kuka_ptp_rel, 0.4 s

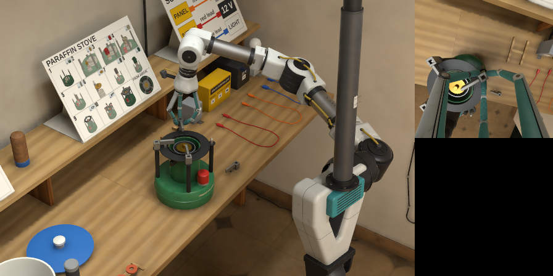R joints 111 15 -86 56 -87 97 -47, 698 -4 240, 14 4 -99, -1 -100 -4, 17, tips 0 -17 199, 11 6 198, -13 7 199. Torso joints 261. Base. Camera -728 1181 1534, 59 -54 -59, -67 -75 2

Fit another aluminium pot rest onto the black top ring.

PTP_REL {A1 -1.21, A2 0.48, A3 -0.36, A4 1.23, A5 -0.52, A6 -1.21, A7 0.61}
GRIP(2.7)
